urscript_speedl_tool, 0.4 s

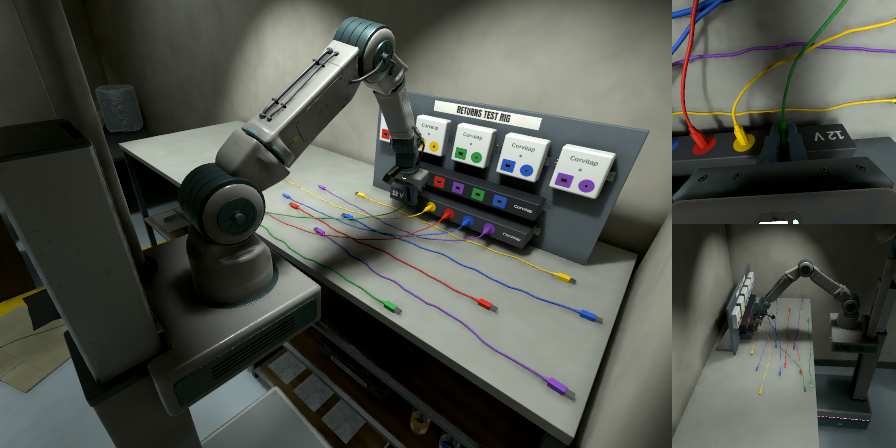R 250 491 993, 23 94 24, -72 0 69, 12. Base. Camera 551, 1 51 86, 100 -2 0

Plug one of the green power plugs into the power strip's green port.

speedl(in_tool([0.006, 0.000, -0.004, 0.00, 0.00, -0.02]), a=5)
rq_move(196)
set_base([0.001, 0.000, 0.000])
